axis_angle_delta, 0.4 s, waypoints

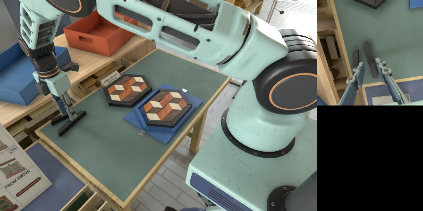R 615 138 775, -1 0 -100, -99 -11 1, 34. Base. Camera 28 350 1343, 43 -56 -71, -79 -61 0

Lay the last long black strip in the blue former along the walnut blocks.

position: -0.1 0.2 -2.9; rotation: 0.40 -0.10 0.91 0.7
